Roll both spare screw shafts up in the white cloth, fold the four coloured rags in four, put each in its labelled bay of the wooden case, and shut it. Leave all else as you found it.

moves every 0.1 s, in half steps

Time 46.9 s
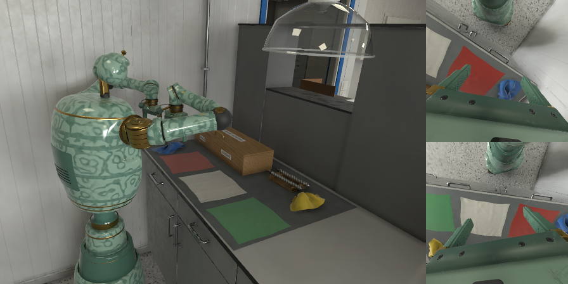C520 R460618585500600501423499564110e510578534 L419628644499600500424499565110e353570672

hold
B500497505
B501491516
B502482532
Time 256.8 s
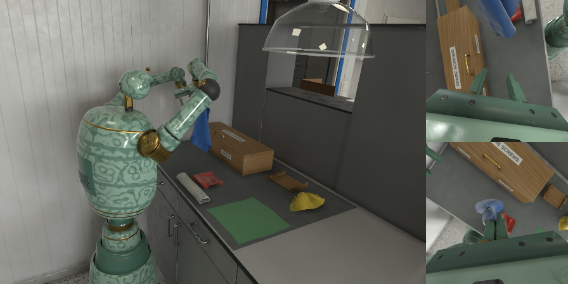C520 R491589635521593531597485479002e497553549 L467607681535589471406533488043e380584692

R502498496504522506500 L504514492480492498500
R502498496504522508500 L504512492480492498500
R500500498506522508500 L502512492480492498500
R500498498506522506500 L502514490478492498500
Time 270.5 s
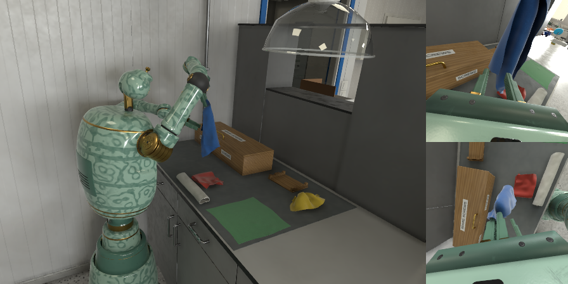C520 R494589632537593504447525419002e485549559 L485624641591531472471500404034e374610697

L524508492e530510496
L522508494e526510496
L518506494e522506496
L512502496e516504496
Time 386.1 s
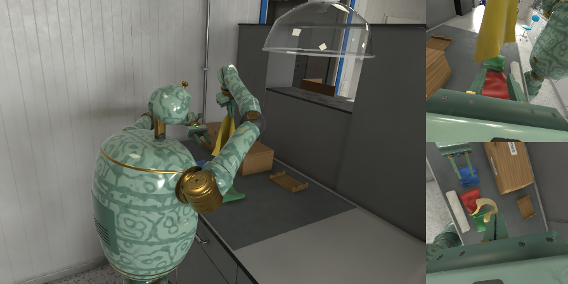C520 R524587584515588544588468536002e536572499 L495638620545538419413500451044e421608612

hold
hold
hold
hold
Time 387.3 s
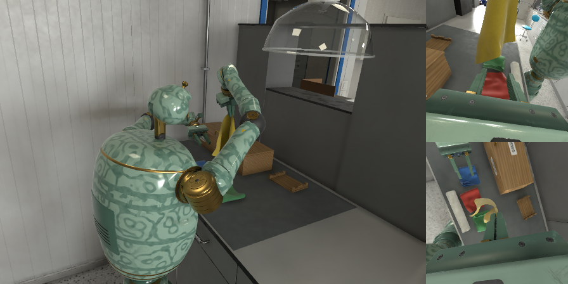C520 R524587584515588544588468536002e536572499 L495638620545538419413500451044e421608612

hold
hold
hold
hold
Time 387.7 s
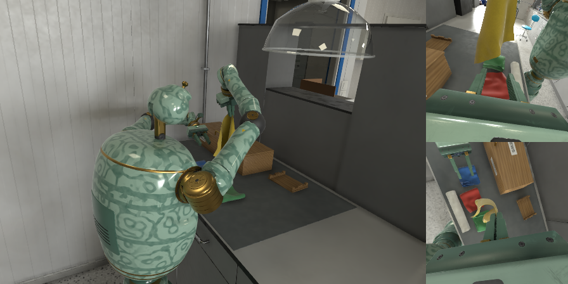C520 R524587584515588544588468536002e536572499 L495638620545538419413500451044e421608612

hold
hold
hold
hold
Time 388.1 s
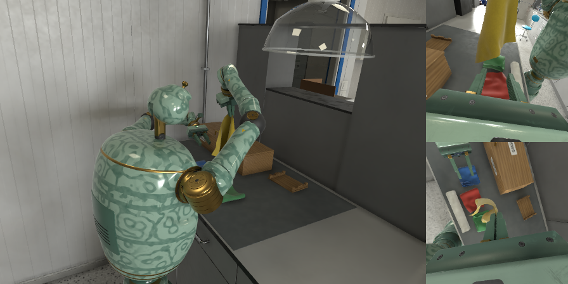C520 R524587584515588544588468536002e536572499 L495638620545538419413500451044e421608612

hold
hold
hold
hold
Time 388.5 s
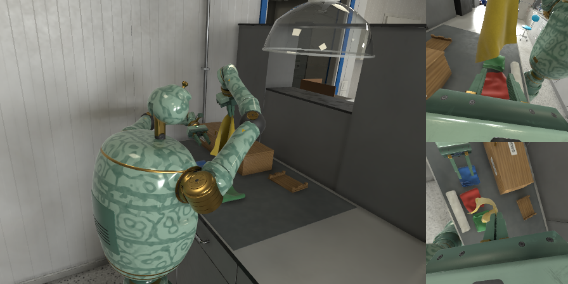C520 R524587584515588544588468536002e536572499 L495638620545538419413500451044e421608612

hold
hold
hold
hold
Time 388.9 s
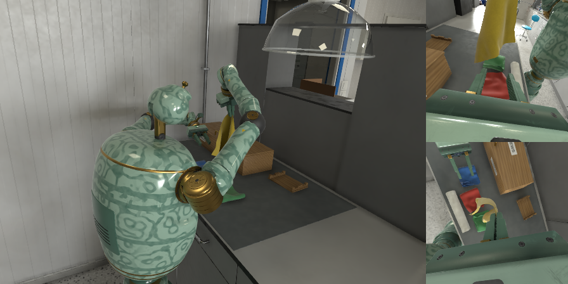C520 R524587584515588544588468536002e536572499 L495638620545538419413500451044e421608612

hold
hold
hold
hold
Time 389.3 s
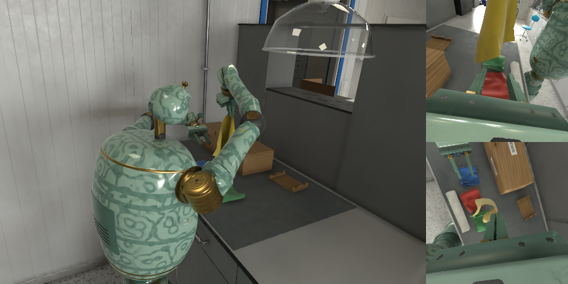C520 R524587584515588544588468536002e536572499 L495638620545538419413500451044e421608612

hold
hold
hold
hold
hold
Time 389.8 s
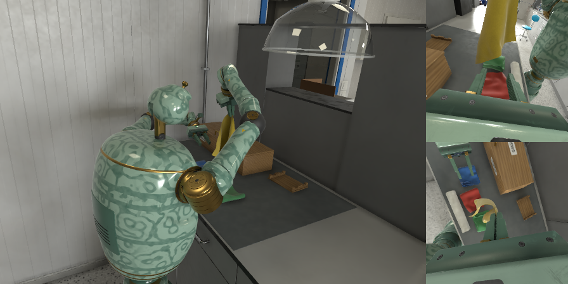C520 R524587584515588544588468536002e536572499 L495638620545538419413500451044e421608612

hold
hold
hold
hold
hold
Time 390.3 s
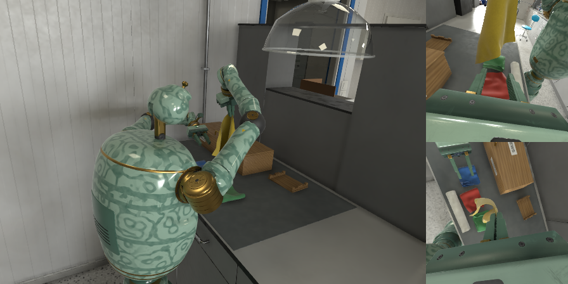C520 R524587584515588544588468536002e536572499 L495638620545538419413500451044e421608612

hold
hold
hold
hold
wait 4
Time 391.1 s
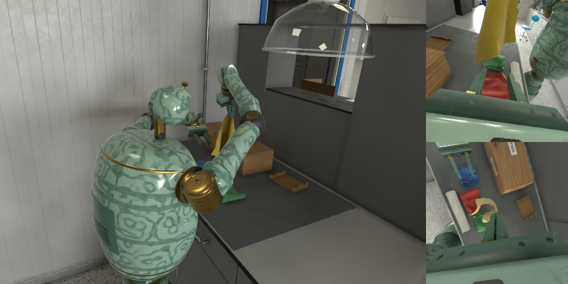C520 R524587584515588544588468536002e536572499 L495638620545538419413500451044e421608612

R502498494500502500500 L502498492498498498500e488496498
R506498490500506500500 L506498482498494496500e476494502
R510498486500508500500 L508496474498490496500
R512500482500510500500 L510494468496488496500
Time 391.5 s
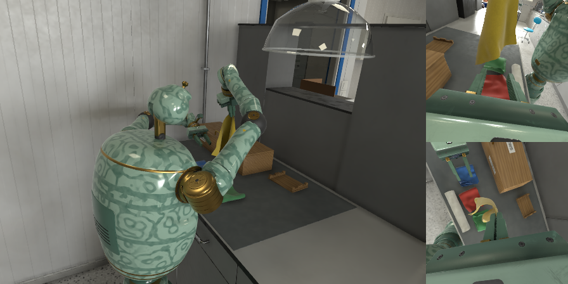C520 R525587583516589544589468533002e538572498 L496638617549536420415501448044e417608612

R512500478500512500500 L512492464496486496500
R514498478500512500500e514500490 L512492462496486496500
R516498476500514500500e514502492 L512492462496486494500
R514500478500514500500 L512492462496486494500
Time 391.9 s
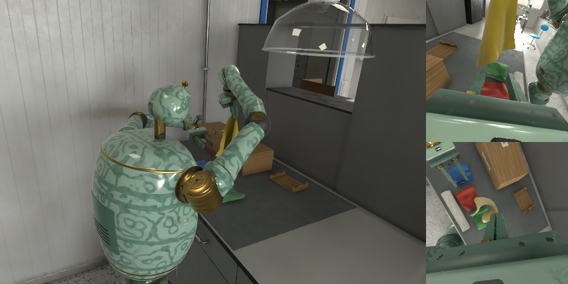C520 R528587578520588542592468524002e541572495 L499637609558532425420502440044e407608612

R514500478500514500500 L512492462496484494500
R516498476500514500500 L512494460494484494500
R516498476500514500500 L510494460494486494500
R516498478500512500500 L512494462496486494497
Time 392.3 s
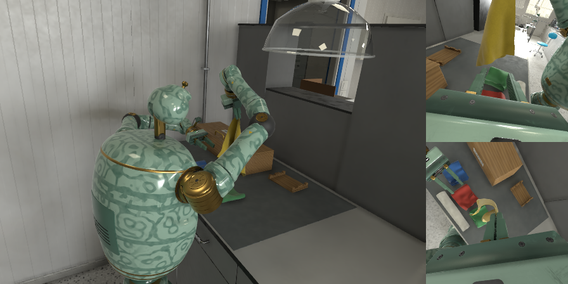C520 R531587574524588540593468515002e544571492 L501636602566527430427502432044e399610611

R514500478500512500500 L512494462496486496500
R514498476498514500500 L512494462496486496500
R514498476498514500500 L512494462496486494500
R514498478500514500500 L510494462496486494500
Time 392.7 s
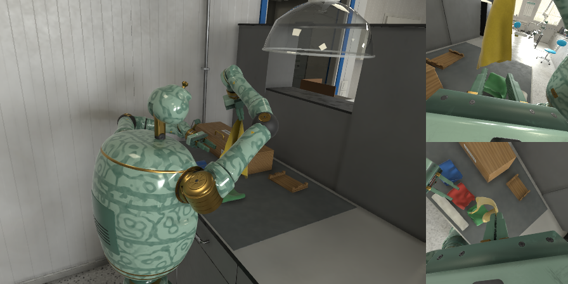C520 R534587569528589537595468505002e546570489 L504635593575522437435503424041e394611609

R516500478500514500500 L510494462496486494500
R514500478500512500500 L512494462496486494500
R514498476500512500500 L512494462496486494500
R514498476500514498500 L512494460496486496500
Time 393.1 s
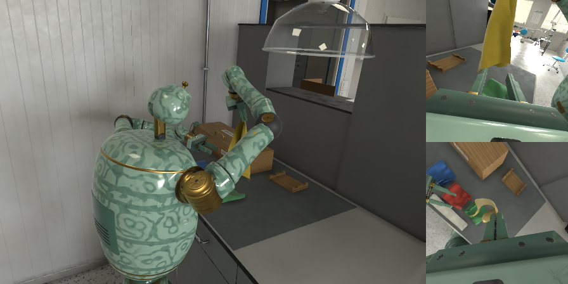C520 R538587564531589535595468496002e548569486 L507634585582517445444503417041e391612608

R516498476500514498500 L512494460496486496500
R514500478500514500500 L512494462496486494500
R514500478500514500500 L512494462494486494500
R514498478498512500500 L510494462496486494500
